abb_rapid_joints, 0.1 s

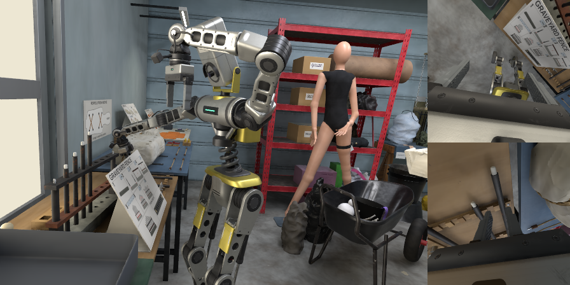R joints 25 70 -36 46 -108 90 1, 249 -662 94, -38 1 -93, -49 -85 19, 27. L joints 145 44 -113 105 131 -98 56, 358 188 505, 0 0 -100, 0 -100 0, 110. Torso joints 466. Base. Camera 733 967 541, -55 -82 -17, -83 55 7
T_ROB_R: MoveAbsJ [24.8,70.3,-36.2,45.6,-107.8,89.5,0.9], vmax, fine, tool0;
T_ROB_R: g_MoveTo 26.8;
T_ROB_L: MoveAbsJ [145.5,43.7,-113.4,105.1,131.2,-97.5,55.9], vmax, fine, tool0;
T_ROB_L: g_MoveTo 110.0;
Set_torso [465.8];
Set_base [0.0,0.0,0.0];

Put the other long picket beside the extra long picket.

T_ROB_R: MoveAbsJ [25.1,65.9,-38.2,38.7,-110.4,85.9,-0.4], vmax, fine, tool0;
